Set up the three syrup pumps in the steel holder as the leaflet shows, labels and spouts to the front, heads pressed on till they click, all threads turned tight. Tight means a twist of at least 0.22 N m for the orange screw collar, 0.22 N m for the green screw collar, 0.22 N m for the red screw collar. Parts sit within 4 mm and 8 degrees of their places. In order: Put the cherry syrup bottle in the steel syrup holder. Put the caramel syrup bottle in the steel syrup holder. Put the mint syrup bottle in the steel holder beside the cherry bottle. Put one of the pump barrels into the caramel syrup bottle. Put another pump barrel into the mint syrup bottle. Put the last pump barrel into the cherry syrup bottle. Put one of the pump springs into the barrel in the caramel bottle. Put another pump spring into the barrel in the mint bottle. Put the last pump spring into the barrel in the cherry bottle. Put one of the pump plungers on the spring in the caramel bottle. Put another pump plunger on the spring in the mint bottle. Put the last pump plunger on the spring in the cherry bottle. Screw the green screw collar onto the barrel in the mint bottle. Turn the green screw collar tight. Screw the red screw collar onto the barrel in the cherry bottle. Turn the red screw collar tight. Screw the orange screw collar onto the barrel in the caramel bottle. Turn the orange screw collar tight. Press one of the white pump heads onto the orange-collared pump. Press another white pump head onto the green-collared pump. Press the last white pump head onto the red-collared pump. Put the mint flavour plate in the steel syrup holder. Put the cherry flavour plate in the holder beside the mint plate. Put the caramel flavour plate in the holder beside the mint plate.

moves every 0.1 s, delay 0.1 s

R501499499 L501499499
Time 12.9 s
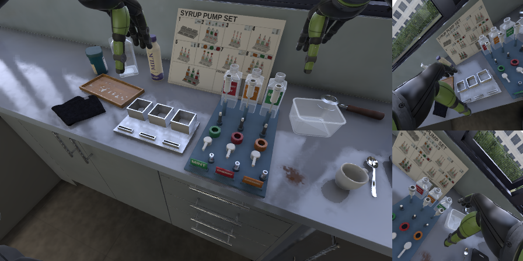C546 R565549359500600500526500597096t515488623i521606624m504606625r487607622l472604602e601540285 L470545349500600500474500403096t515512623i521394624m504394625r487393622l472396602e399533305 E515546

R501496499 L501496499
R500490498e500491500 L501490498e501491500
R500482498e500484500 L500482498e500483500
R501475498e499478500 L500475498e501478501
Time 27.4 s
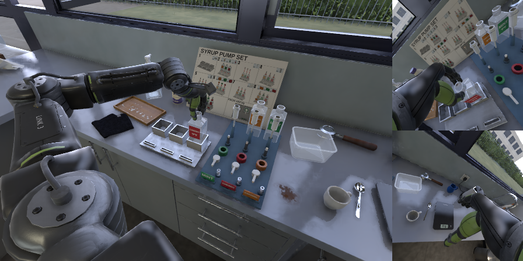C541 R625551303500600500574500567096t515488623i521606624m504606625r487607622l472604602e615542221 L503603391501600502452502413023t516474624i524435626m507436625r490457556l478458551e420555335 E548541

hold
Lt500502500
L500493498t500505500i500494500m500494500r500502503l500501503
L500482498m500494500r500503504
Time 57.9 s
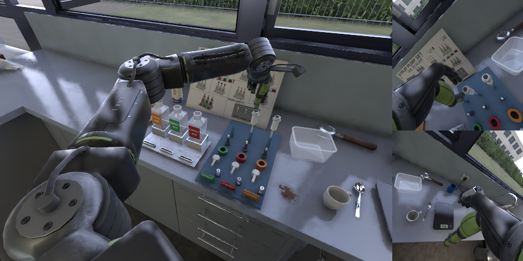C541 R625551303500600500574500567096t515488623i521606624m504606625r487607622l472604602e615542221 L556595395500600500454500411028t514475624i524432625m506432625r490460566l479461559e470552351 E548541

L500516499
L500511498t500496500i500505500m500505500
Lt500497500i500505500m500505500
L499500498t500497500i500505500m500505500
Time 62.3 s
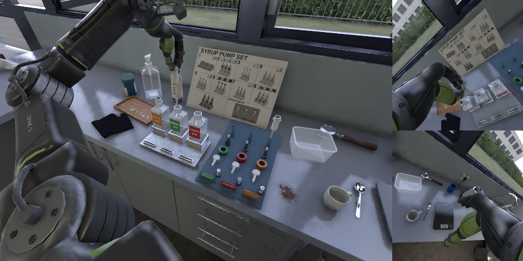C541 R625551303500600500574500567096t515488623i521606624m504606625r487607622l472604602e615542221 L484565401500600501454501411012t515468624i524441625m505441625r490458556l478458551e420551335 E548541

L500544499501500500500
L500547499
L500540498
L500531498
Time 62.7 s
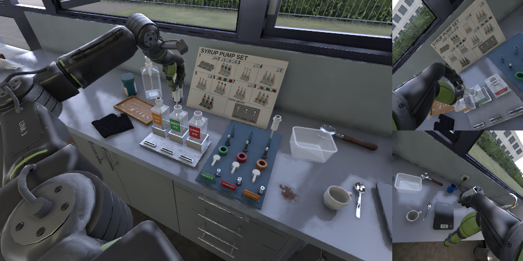C541 R625551303500600500574500567096t515488623i521606624m504606625r487607622l472604602e615542221 L484584401500600502454501411012t515468624i524441625m505441625r490458556l478458551e415554331 E548541

L499527498
L500526498t500485495r500499499
L500520499
L499513499
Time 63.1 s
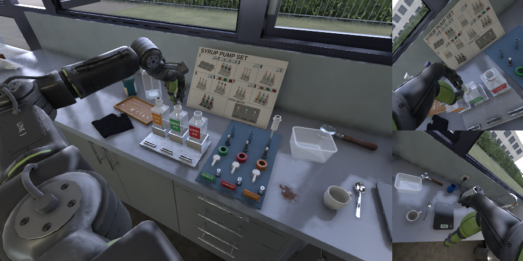C541 R625551303500600500574500567096t515488623i521606624m504606625r487607622l472604602e615542221 L484596401500600502454502411012t514468624i524441625m505441625r490457556l478458551e414554329 E548541

L499506499
hold
L500498498
hold
Lt501488497i499506498m500506498
Lt500496499i500502499m500502499
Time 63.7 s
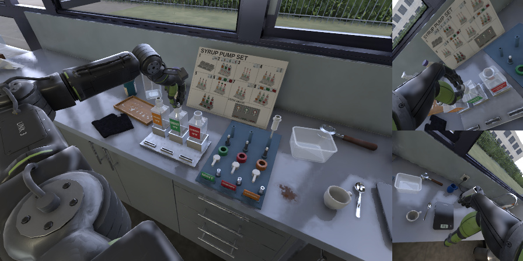C541 R625551303500600500574500567096t515488623i521606624m504606625r487607622l472604602e615542221 L484598401500600502454502411012t514468624i524441625m505440625r490457556l478458551e413554329 E548541

Lt500501500i500499500m500499500
Lt500503500i500497500m500497500
Lt500503500i500496500m500497500
hold
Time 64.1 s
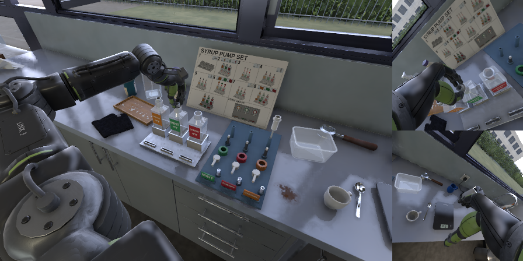C541 R625551303500600500574500567096t515488623i521606624m504606625r487607622l472604602e615542221 L484597401500600502454502411017t514471624i524439625m505438625r490457556l478458551e413554329 E548541

Li500496500m500497500r500501502l500501501
Lt501500500r500501504l501502503
L500497498t501501500i500497500m501497500r500502507l500502506
L501488498r500501506l500501504
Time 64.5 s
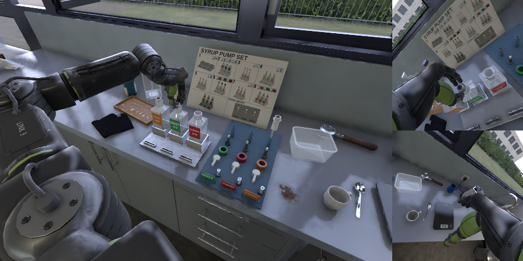C541 R625551303500600500574500567096t515488623i521606624m504606625r487607622l472604602e615542221 L484597401500600502454502411022t514472624i524435625m506435625r490459559l479460553e413554329 E548541

L503480498
L513479497r500500502l500500502
L524483494t501502500i500498500m500498500r500500502
L538491492r500500502
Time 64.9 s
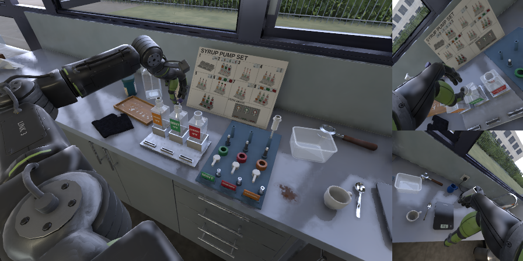C541 R625551303500600500574500567096t515488623i521606624m504606625r487607622l472604602e615542221 L488591401500600502454502411024t514473624i524433625m506433625r490459564l478460557e417554332 E548541

L547497491i500499500r500500502l501500501
Re499500502 L552499489l501500501e532493522
L552499489
L552498489500500500500l500501501
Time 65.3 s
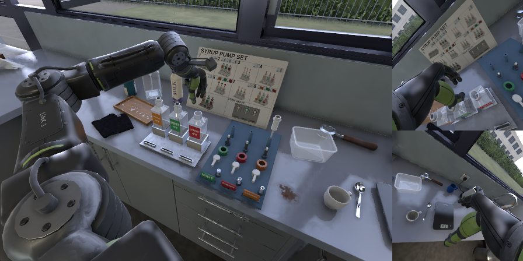C541 R625551303500600500574500567096t515488623i521606624m504606625r487607622l472604602e615542221 L508590397500600502454501411028t515475624i524432625m506432625r490460566l479460559e429551341 E548541

L551500489
L553499489
L553500489
L552499489
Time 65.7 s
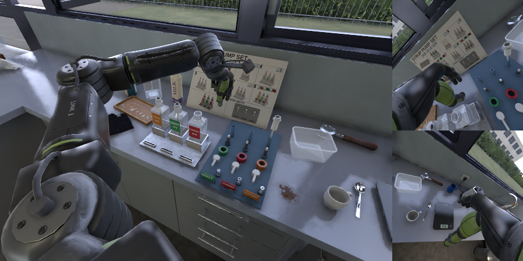C541 R625551303500600500574500567096t515488623i521606624m504606625r487607622l472604602e615542221 L530590393500600501454501411028t515475624i524432625m506432625r490460566l479461559e447549348 E548541

L552499489500500500500e547493508
L552499489
L551498490
L551499489
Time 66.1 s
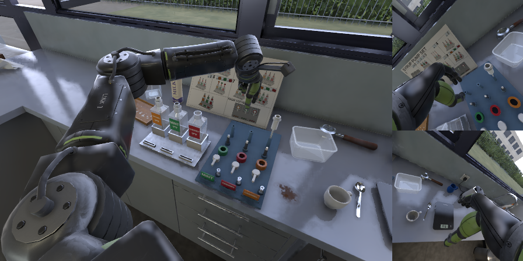C541 R625551303500600500574500567096t515488623i521606624m504606625r487607622l472604602e615542221 L553590389500600500454500411028t515475624i524432625m506432625r490460566l479461559e468547351 E548541

L548499490
L537499492
L525499494
L511499496
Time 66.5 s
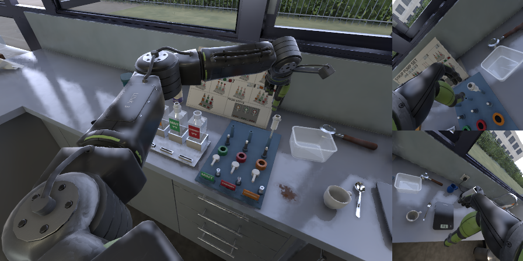C541 R625551303500600500574500567096t515488623i521606624m504606625r487607622l472604602e614542221 L571591386499600500454500411028t515475624i524432625m506432625r490460566l479461559e483546350 E548541

hold
hold
L499499499
hold
